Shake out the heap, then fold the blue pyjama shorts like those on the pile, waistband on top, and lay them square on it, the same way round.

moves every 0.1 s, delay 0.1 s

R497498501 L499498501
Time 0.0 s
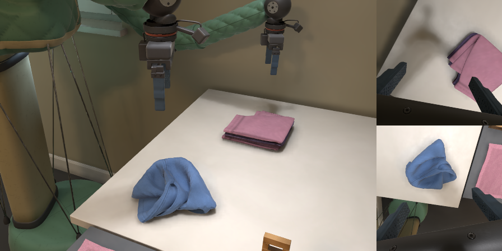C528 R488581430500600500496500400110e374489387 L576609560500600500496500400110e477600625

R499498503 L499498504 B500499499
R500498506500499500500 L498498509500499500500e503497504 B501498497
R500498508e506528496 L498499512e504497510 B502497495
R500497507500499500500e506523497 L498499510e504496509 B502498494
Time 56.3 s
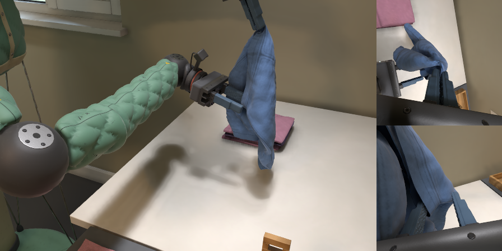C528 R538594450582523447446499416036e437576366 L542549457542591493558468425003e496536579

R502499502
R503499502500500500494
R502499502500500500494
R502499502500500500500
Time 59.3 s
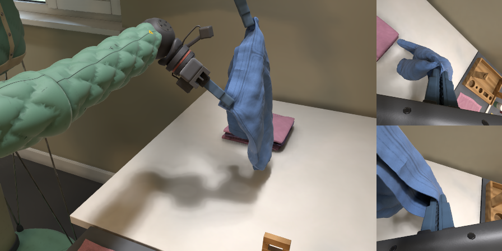C528 R525584432576563482503469405003e423549332 L537548459540588475495475403003e492533592

R489486490497489513500 L494497502502515497500
R489484490496489513500 L494497501503515497500
R490483490496489513500e497475491 L494497501503515498500e499498504
R490484491497489512500e498476493 L495498502503514498500e499497503
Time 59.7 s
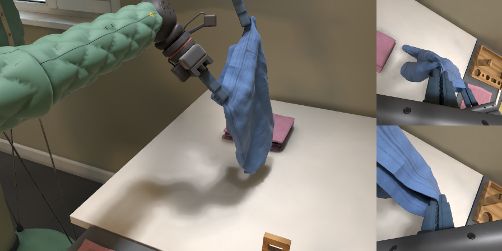C528 R521579428565575490524467409003e420540326 L535548460537588470473479406003e491532596

R490483491497489512500 L495498502503515498500
R490483492496489513500 L494498501502515498500
R491482493496489513500 L494497501502515498500
R491482494496489513500 L495498502502515497500
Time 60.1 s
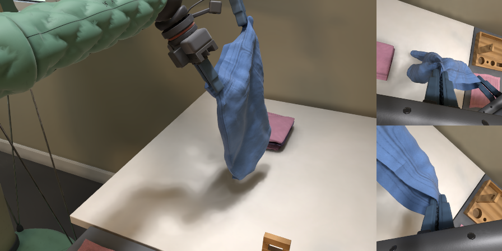C528 R517572424550586496547469417003e418527322 L533547461532588466451484414003e490531599

R491482494497489512500 L495498502503515497500
R492480494497489512500 L495498502503515498500
R492481495496488513500 L494497502503515498500
R492480496496488513500 L494498502502515498500
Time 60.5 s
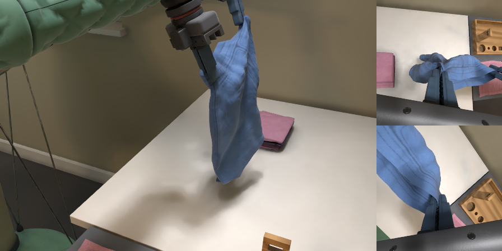C528 R514566422537593498562474426003e418522322 L532547461528589463435489425003e489530600

R492481497496489513500 L494498502502515498500
R493480498496489512500 L495498502502515498500
R493480499496489512500 L495497501503514497500e501499499
R493479499496489512500 L495497501503514497500e502496497
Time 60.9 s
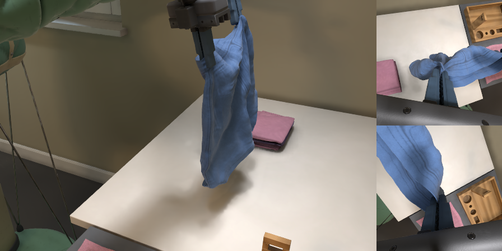C528 R512558420520598498578483439003e422516324 L530547462522589461420493440003e488530602

R494479499497489513500e515485513 L494497501503515498500e502499496
R494480500497489513500 L494498502502515498500e501502497
R494480500496490512500 L494498502502515498500
R496487500497493507500
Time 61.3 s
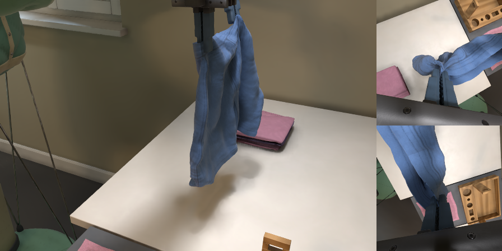C528 R510550420502600495588495453003e426509328 L529547463517590460410498457003e488529603

R498494500 L498498500501503499500
L498498499
hold
hold
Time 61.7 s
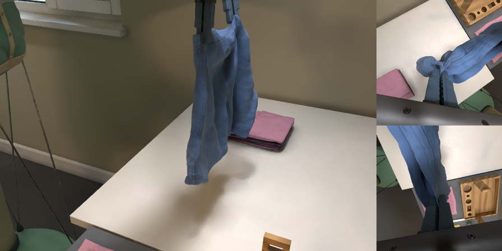C528 R509547420497600492591500459003e428507329 L528547463515591460406500465003e488528603

hold
L499498499
hold
L498498498
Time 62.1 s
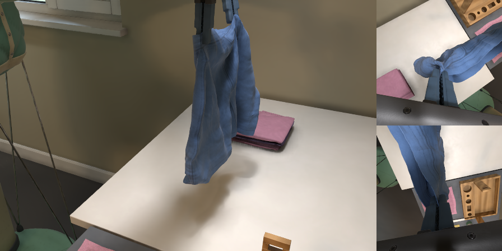C528 R509547420497600492591500458003e428507329 L528547463515591460406500465003e488528603

L498499499
hold
hold
hold
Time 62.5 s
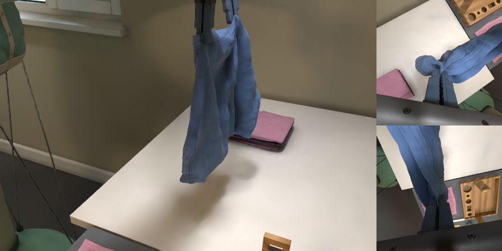C528 R509547420497600492591500458003e428507329 L528547463515591460406500465003e488528603

hold
L499497500500501500525
L499497501500500500540
L500497502500500500540
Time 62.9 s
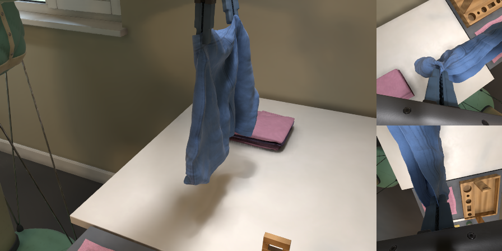C528 R509547420497600492591500458003e428507329 L528547463515591460406500465003e488528603

L500496502500500500528
L499494504
L498494507499501500500
L501499510497505499500
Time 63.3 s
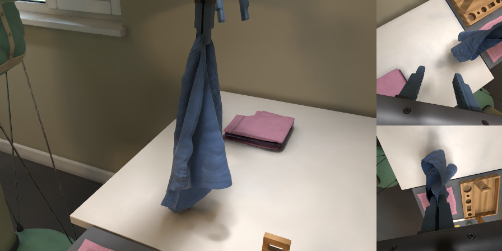C528 R509547420497600492591500458003e428507329 L528546464515591460406500465050e488528603

L504505512495510499500
L505509513494513498500
L504511511493513498500
L503512507493513498500
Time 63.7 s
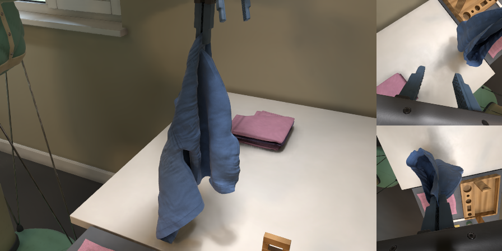C528 R509547420497600492591500458003e428507329 L530548469510587452402500479050e483533612

L501514504493513499500
L499516500493514500500
L497517497494514500500
L497518496494514500500
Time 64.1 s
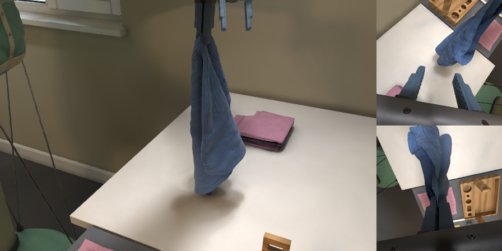C528 R509547420497600492591500458003e428507329 L531554471502583444400499496050e480538614

L497520496495513501500e500518492
L497523495495514501500e501518490
L497524493495514501500e502520487
L495526491494514501500e502523485
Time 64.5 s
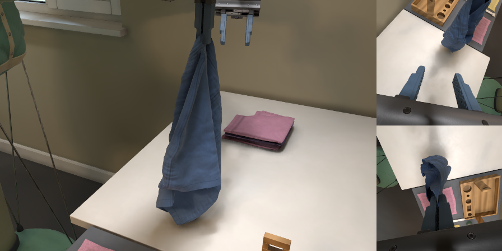C528 R509547420497600492591500458003e428507329 L530564469488577438402499518050e479546613

L495528490494513501500
L495529488495513501500
L494528487496513501500
L495518491497508500500
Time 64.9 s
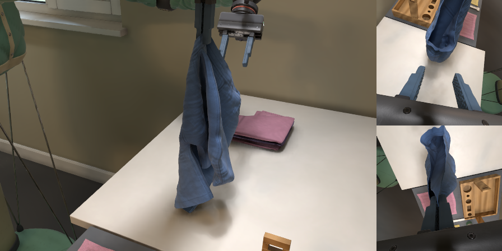C528 R509547420497600492591500458003e428507329 L529575466475572435406499535050e479553609

L497506496
hold
L498497500500500500500
hold
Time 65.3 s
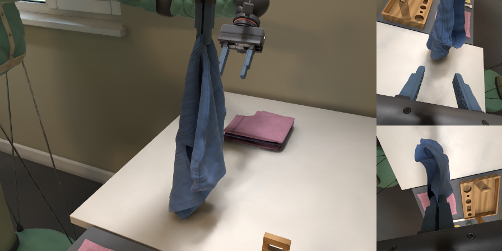C528 R509547420497600492591500458003e428507329 L528580464471571435409500541050e479557607

hold
L499499499
hold
hold
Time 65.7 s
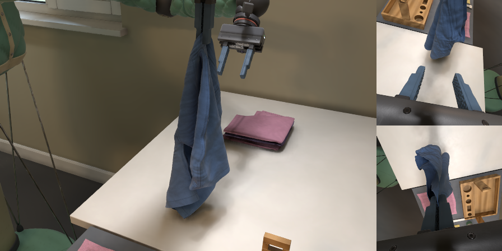C528 R509547420497600492591500458003e428507329 L528580464470570435409500542050e479557607

R498498500
hold
hold
hold
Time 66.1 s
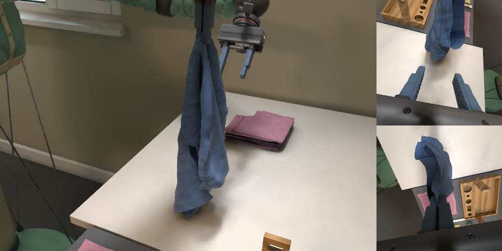C528 R509547420497600492591500458003e428507330 L528580463471570435409500542050e479557607

hold
hold
hold
hold
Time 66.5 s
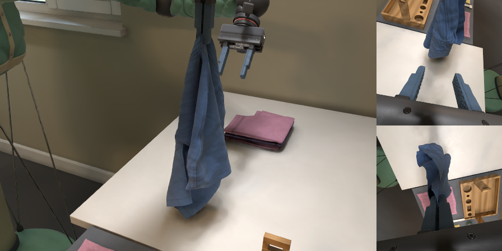C528 R509547420497600492591500458003e428507330 L528580464471570435409500542050e479557607

hold
hold
hold
hold
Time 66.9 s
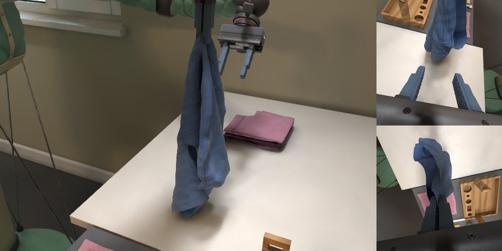C528 R509547420497600492591500458003e428507330 L528580463471570435409500542050e479557607

hold
hold
hold
hold
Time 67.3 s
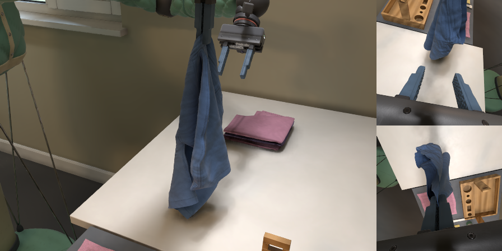C528 R509547420497600492591500458003e428507330 L528580464471570435409500542050e479557607

hold
hold
hold
hold
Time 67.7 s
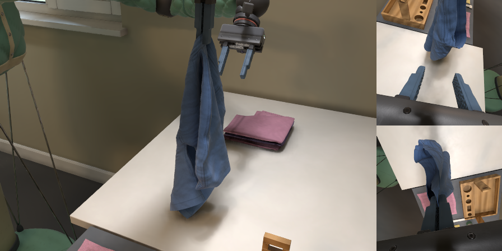C528 R509547420497600492591500458003e428507330 L528580464471570435409500542050e479557607

hold
hold
hold
hold
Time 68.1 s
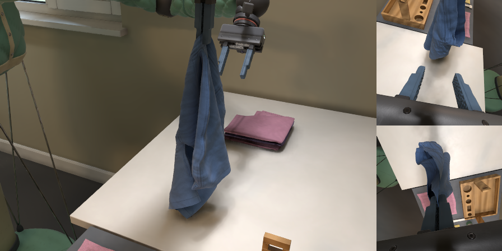C528 R509547420497600492591500458003e428507330 L528580464471570435409500542050e479557607

hold
hold
hold
hold
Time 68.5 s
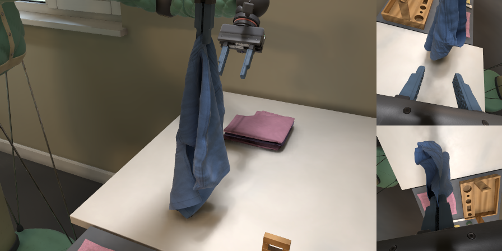C528 R509547420497600492591500458003e428507330 L528580464471570435409500542050e479557607

hold
hold
hold
hold
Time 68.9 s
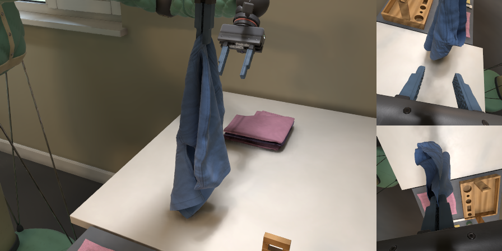C528 R509547420497600492591500458003e428507330 L528580464471570435409500542050e479557607

hold
hold
hold
hold
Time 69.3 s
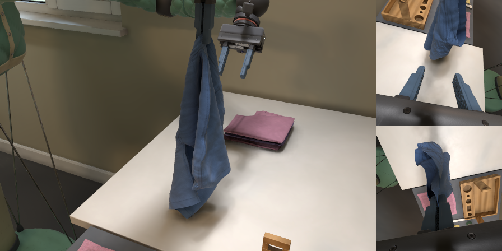C528 R509547420497600492591500458003e428507330 L528580464471570435409500542050e479557607

hold
hold
hold
hold
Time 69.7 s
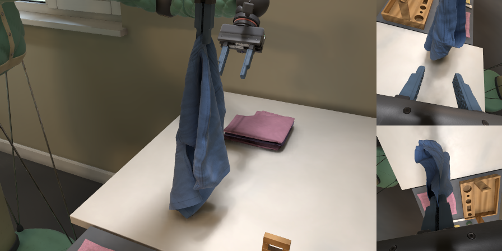C528 R509547420497600492591500458003e428507330 L528580464471570435409500542050e479557607

hold
hold
hold
hold
hold
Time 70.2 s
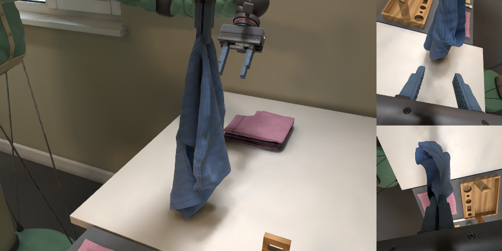C528 R509547420497600492591500458003e428507330 L528580464471570435409500542050e479557607

hold
hold
hold
L490500500499494500500
L482501501497487500500
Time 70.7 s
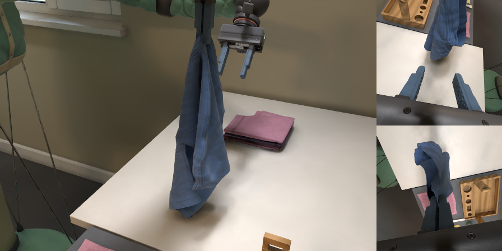C528 R509547420497600492591500458003e428507330 L528580464471570435409500542050e479557607

L478502502496484500500
L478501502495484500500
L478502500495483501500e486503518
L479502498495483501500
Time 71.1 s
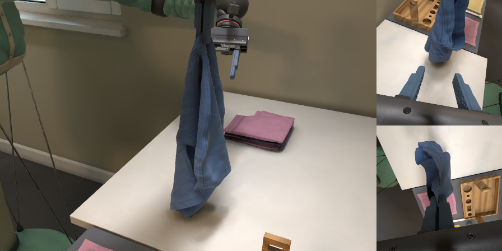C528 R509547420497600492591500458003e428507329 L520581464484567427403501522050e472559616

L479502497496483500500
L479503497496484500500
L480502496496484500500
L480502496495484501500
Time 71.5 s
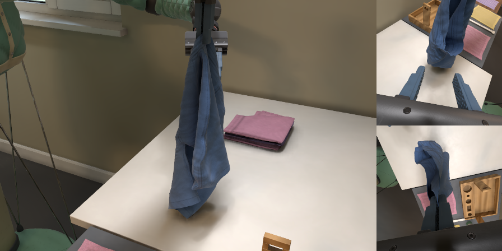C528 R509547420497600492591500458003e428507329 L511583463505562421400501495050e465560625

L481502495495484500500
L482502494495484499500
L481503493495484498500
L482503493496485497500
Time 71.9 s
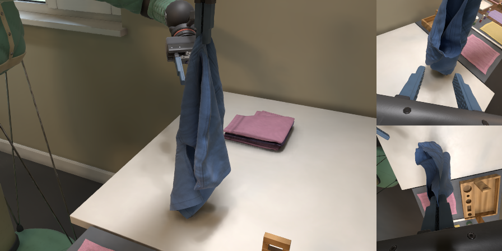C528 R509547420497600492591500458003e428507330 L505584462521557420403501475050e461565627

L482503491496485497500
L482502490495484497500
L482503489495483496500
L482502489495484496500
